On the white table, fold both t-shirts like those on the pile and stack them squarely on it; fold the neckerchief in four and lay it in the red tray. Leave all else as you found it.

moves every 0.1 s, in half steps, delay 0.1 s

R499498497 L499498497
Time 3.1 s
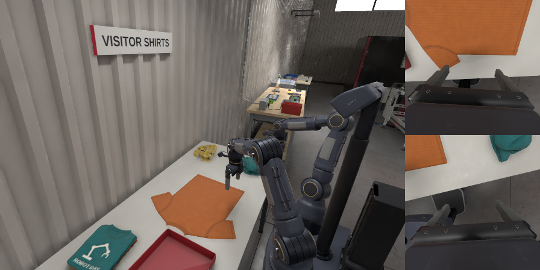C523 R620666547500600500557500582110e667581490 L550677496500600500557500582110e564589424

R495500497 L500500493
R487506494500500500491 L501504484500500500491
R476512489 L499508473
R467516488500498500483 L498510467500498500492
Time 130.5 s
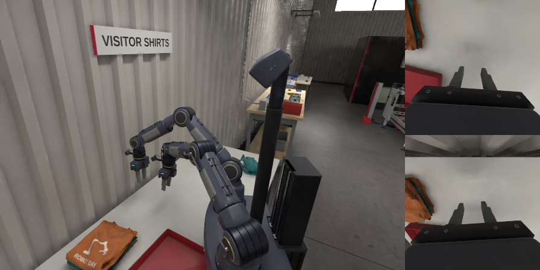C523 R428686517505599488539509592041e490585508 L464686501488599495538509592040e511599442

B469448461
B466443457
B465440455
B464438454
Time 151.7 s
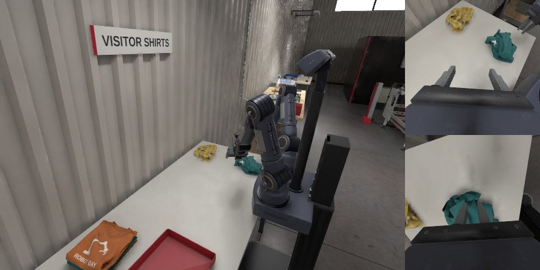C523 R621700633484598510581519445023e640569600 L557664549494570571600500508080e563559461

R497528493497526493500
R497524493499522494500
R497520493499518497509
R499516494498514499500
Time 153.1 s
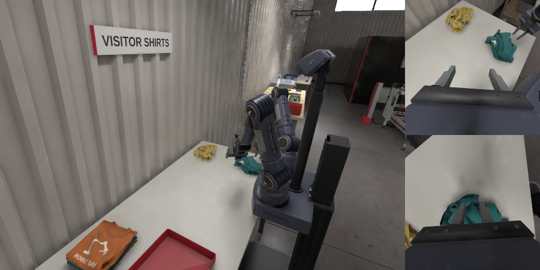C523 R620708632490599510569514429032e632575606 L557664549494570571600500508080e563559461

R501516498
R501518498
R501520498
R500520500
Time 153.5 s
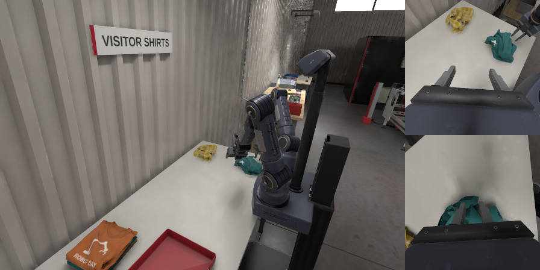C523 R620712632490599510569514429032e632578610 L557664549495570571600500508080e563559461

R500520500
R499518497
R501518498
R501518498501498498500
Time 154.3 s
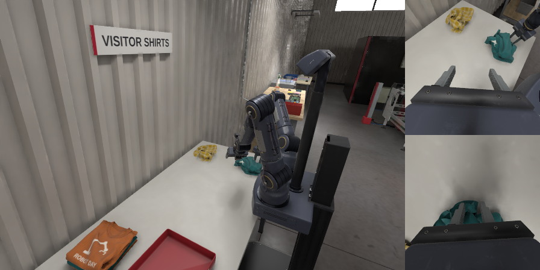C523 R620720632490599510569514429036e632585617 L557664549494570571600500508080e563559461

hold
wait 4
R501500498
R501502498
R501504498
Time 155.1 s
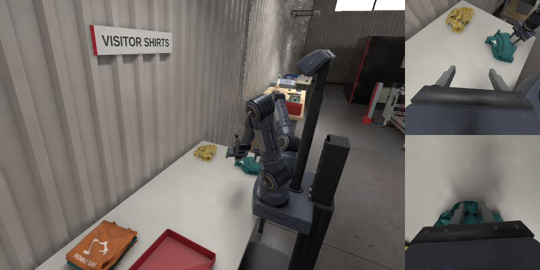C523 R620721633490599510569514429036e633585617 L557664549494570571600500508080e563559461

hold
R499502497
R499502497
R501502498
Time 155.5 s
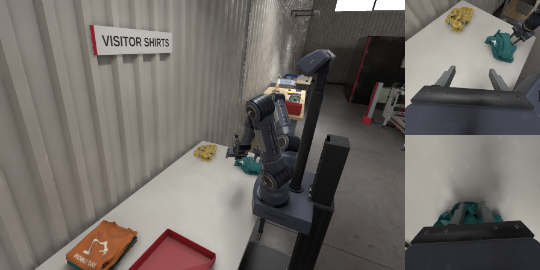C523 R619722632490599510569514429036e633586618 L557664549494570571600500508080e563559461

R500502500500500500495
R497504501
R497502501500500500491
R499500502
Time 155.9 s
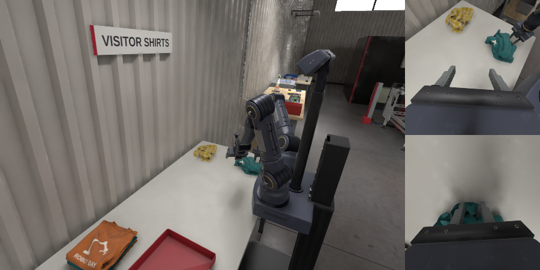C523 R619723633491599510569513429036e632587618 L557664549494570571600500508080e563559461

R498500503500500500487
R496500502
R496500502500500500496
R497500501
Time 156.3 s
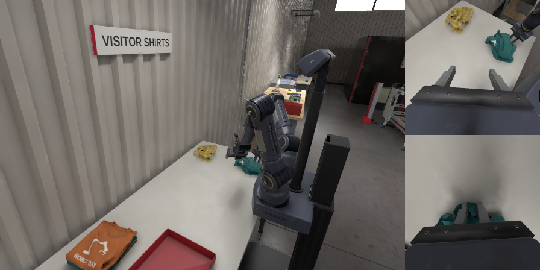C523 R619723634491599509569513429018e631587618 L557664549494570571600500508080e563559461

R497502501502500501495
R497502501
R499502502500500500496
R496502502
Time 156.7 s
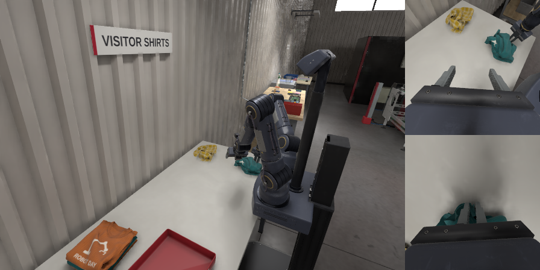C523 R618723634490599510569514429009e631588618 L557664549494570571600500508080e563559461

R496502502500500500497
R499502502
R499502502
R498502503
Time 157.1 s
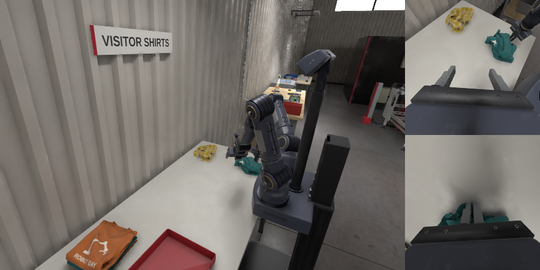C523 R617723635490599510569514429005e630588618 L557664549495570571600500508080e563559461

hold
hold
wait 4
R501492498
R501484498501498498500
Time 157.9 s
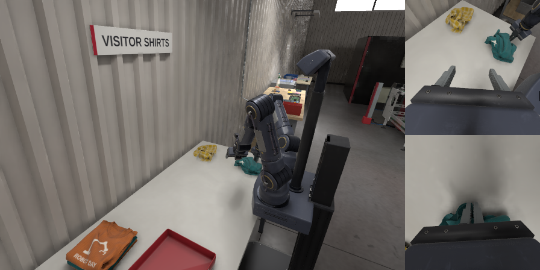C523 R617723635490599510569514429005e630587618 L557664549495570571600500508080e563559461

R502474497501496498500
R503466495501494498500
R503460495501494498500
R502454494500494500500
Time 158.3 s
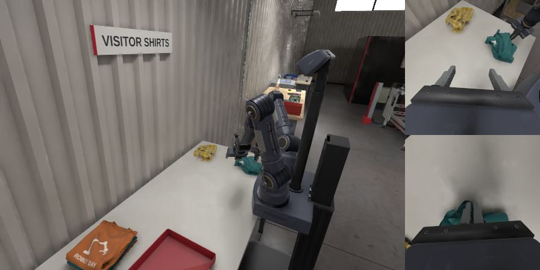C523 R617717635491599510572514432005e628581613 L557664549494570571600500508080e563559461

R502444494500492500500
R502438494501490498500
R500432493501490498500
R497426493501488498500
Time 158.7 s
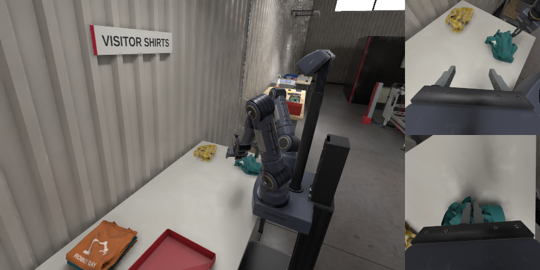C523 R617705634491599510576513436005e629571602 L557664549494570571600500508080e563559461

R498424492501488498500
R497424491501486498500
R494424491503484499500
R492422490504482501500
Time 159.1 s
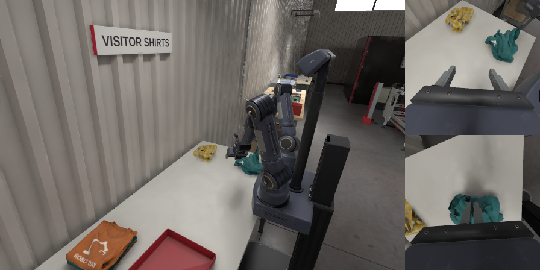C523 R616689633491599510582514444005e635562588 L557664549495570571600500508080e563559461

R487424487504480501500
R482426483506476502500
R479428481506476502500
R477426477506476502500
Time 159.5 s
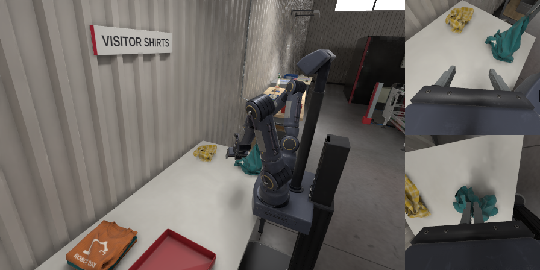C523 R613673630488598512590516459005e654559577 L557664549495570571600500507080e563559461

R472428477506476502500
R469428475506476502500
R467428473506476502500
R466428475506476502500
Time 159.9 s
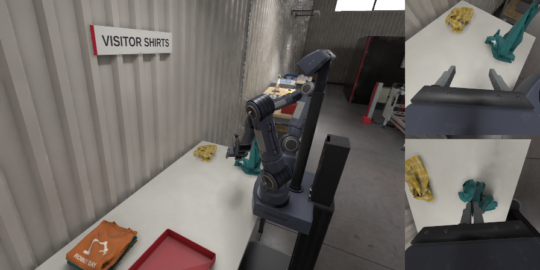C523 R607658625484598515595519476005e670562573 L557664549495570571600500507080e563559461

R466430475505476503500
R466428475505476503500
R468428476506476502500
R468430479508476503500
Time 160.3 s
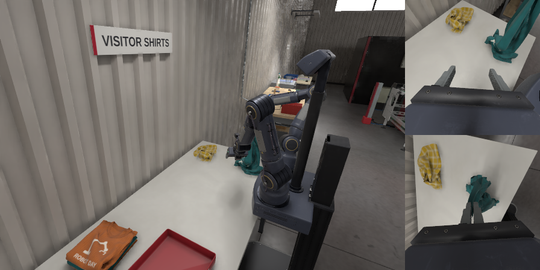C523 R600642620480597516597521494005e677565573 L557664549495570571600500508080e563559461

R468430479508476506500
R468430479508476506500
R467428481509476504500
R464428481509476504500
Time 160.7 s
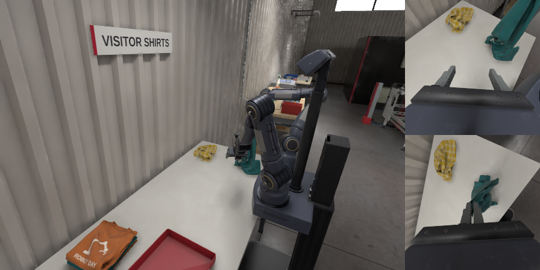C523 R593628617474595518596524512005e679567574 L557664549494570571600500508080e563559461

R464430481509476504500
R464430481508476506500
R466428480508476506500
R467428481509476504500
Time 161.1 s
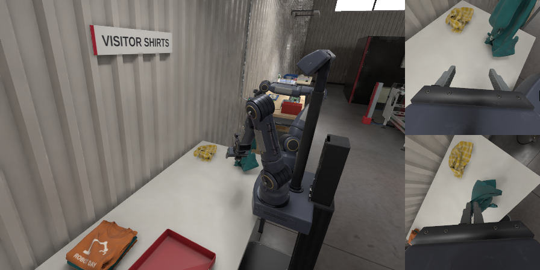C523 R585612613468593519592526531005e677566576 L557664549494570571600500508080e563559461

R469430482509476504500
R469428482509474504500
R472426481511476505500
R473428482513478506500
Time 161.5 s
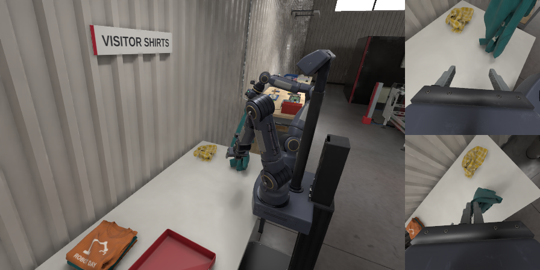C523 R578597609462590519584525549005e673565577 L557664549494570571600500508080e563559461

R474428481514476507500
R476430482513478506500
R479434484513480506500
R479440484511482505500
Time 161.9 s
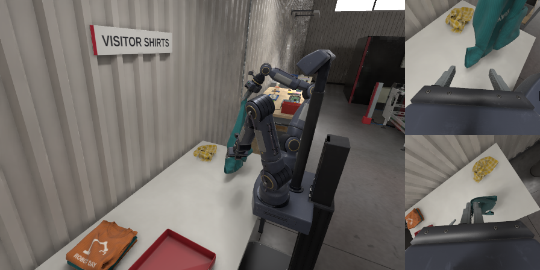C523 R573582606455587521573523564005e668563578 L557664549494570571600500508080e563559461

R483448486509484504500
R486454488509484504500
R489460491507486504500
R491466492507490504500
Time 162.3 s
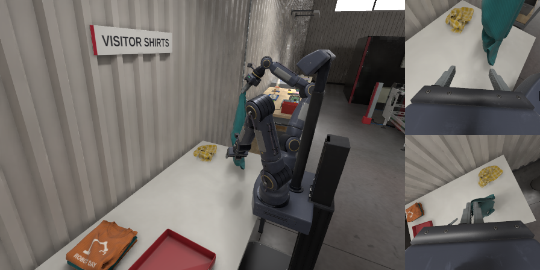C523 R569572604450584521564520574005e665562578 L557664549494570571600500508080e563559461

R494472491505492503500
R496478492503494502500
hold
R499496497
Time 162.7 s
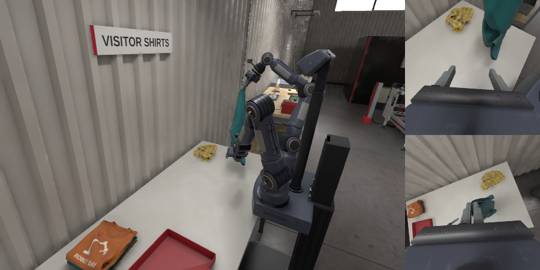C523 R567567602447582520560519578005e663561578 L557664549494570571600500508080e563559461

R501498498
hold
hold
hold
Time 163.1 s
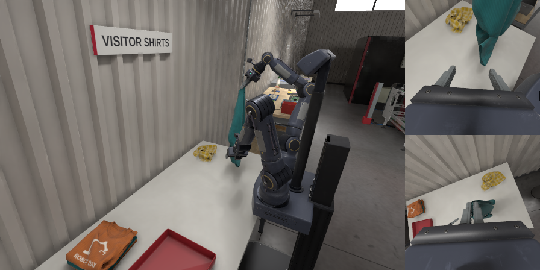C523 R567567603447582520560519578005e663561578 L557664549495570571600500508080e563559461

hold
hold
hold
hold
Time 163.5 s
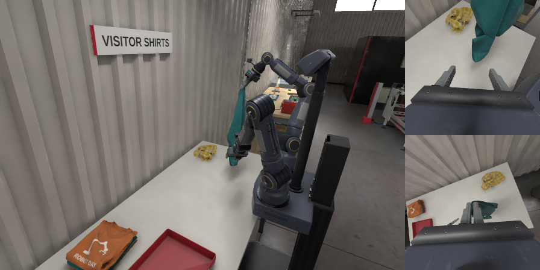C523 R567567603447582520560519578005e663561578 L557664549495570571600500508080e563559461

hold
hold
hold
hold
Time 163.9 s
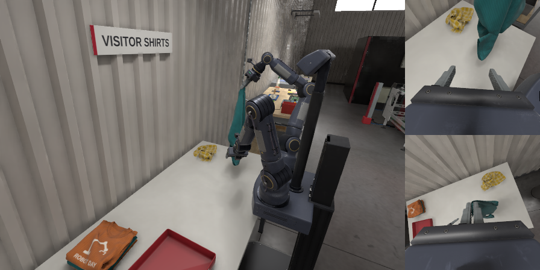C523 R567567603447582520560519578005e663561578 L557664549495570571600500508080e563559461

hold
hold
hold
hold
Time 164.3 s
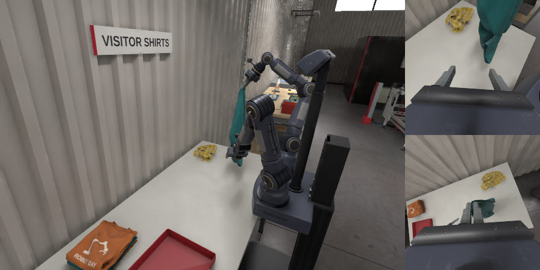C523 R567567603447582520560519578005e663561578 L557664549495570571600500508080e563559461

hold
hold
hold
hold
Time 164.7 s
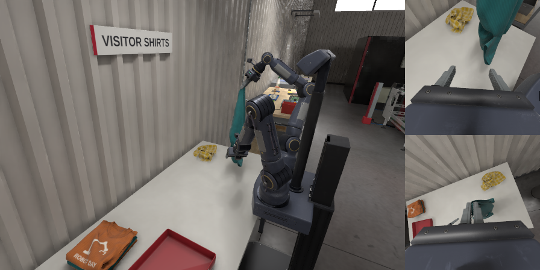C523 R567567603447582520560519578005e663561578 L557664549495570571600500508080e563559461

hold
hold
hold
hold
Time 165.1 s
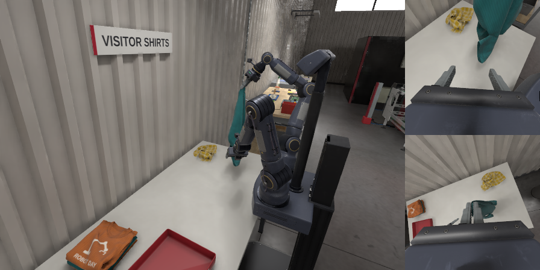C523 R567567603447582520560519578005e663561578 L557664549495570571600500508080e563559461

hold
hold
hold
hold
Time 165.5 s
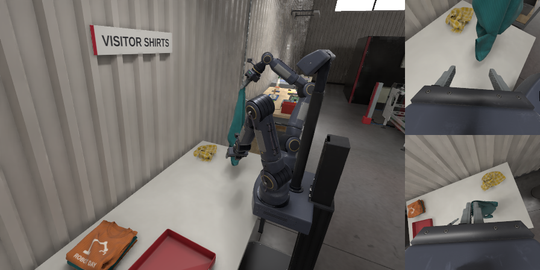C523 R567567603447582520560519578005e663561578 L557664549495570571600500508080e563559461

hold
hold
hold
hold
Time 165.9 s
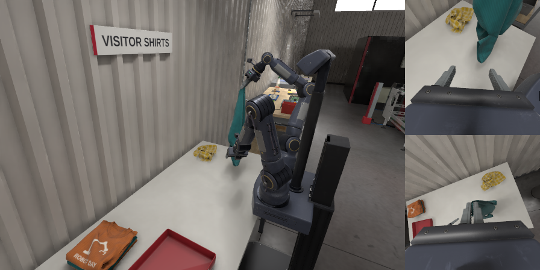C523 R567567603447582520560519578005e663561578 L557664549495570571600500508080e563559461

hold
hold
hold
hold
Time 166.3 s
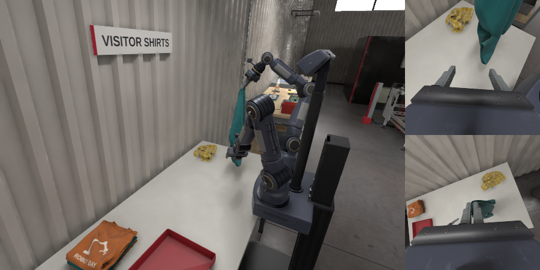C523 R567567603447582520560519578005e663561578 L557664549495570571600500508080e563559461

hold
hold
hold
hold
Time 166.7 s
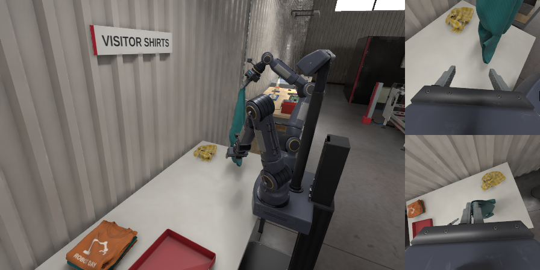C523 R567567603447582520560519578005e663561578 L557664549495570571600500508080e563559461

hold
hold
hold
hold
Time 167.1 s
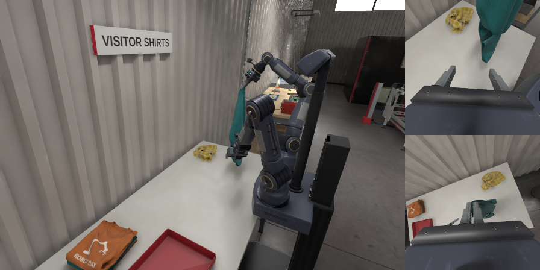C523 R567567603447582520560519578005e663561578 L557664549495570571600500508080e563559461

hold
hold
hold
hold
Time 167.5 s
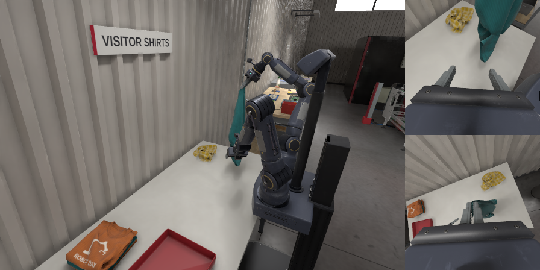C523 R567567603447582520560519578005e663561578 L557664549495570571600500508080e563559461

hold
hold
hold
hold
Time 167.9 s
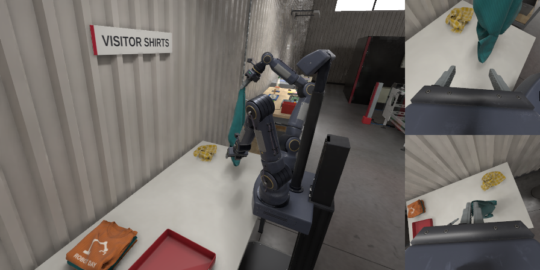C523 R567567603447582520560519578005e663561578 L557664549495570571600500508080e563559461

hold
hold
hold
hold
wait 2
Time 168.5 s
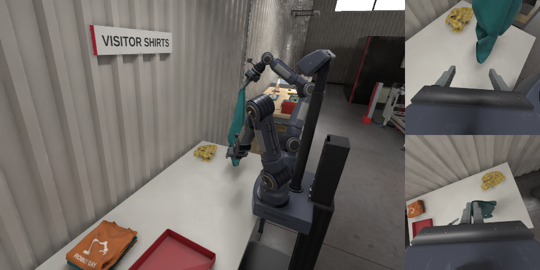C523 R567567603447582520560519578005e663561578 L557664549495570571600500508080e563559461

hold
hold
hold
hold
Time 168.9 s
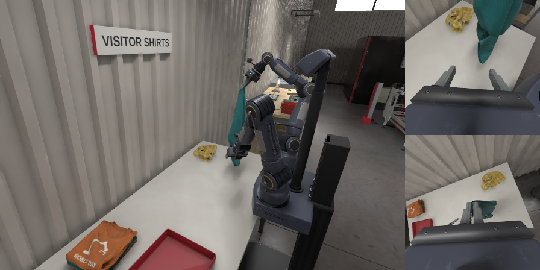C523 R567567603447582520560519578005e663561578 L557664549495570571600500508080e563559461

hold
hold
hold
hold
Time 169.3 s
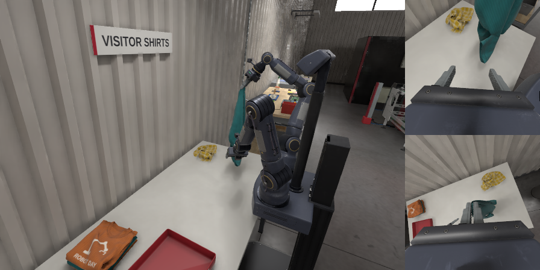C523 R567567603447582520560519578005e663561578 L557664549495570571600500508080e563559461

hold
hold
hold
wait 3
R502498497503498499500 L498498496500502500500
